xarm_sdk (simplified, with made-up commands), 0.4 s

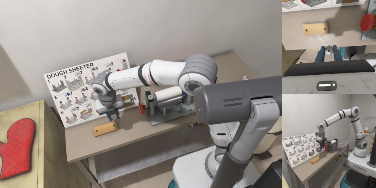R 374 407 898, 0 1 -100, 2 -100 -1, 25. Base. Camera -227 367 1697, 65 -11 -75, -28 -95 -10
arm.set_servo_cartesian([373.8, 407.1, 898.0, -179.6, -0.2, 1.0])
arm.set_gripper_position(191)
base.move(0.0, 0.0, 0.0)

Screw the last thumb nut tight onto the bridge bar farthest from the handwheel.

arm.set_servo_cartesian([381.7, 325.6, 931.7, -179.8, 0.1, 18.4])
arm.set_gripper_position(0)
